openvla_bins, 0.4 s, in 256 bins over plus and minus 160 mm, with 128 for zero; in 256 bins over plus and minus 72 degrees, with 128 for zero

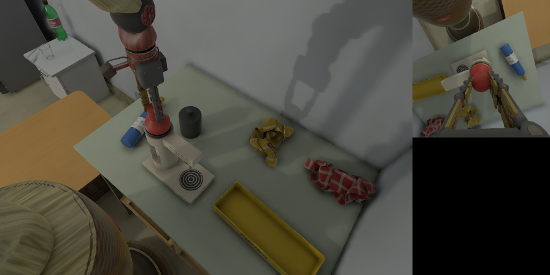R -140 -75 687, -2 58 82, -51 -71 49, 40. Camera 801, 2 -58 -81

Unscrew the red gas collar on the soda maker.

128 128 128 128 75 55 1
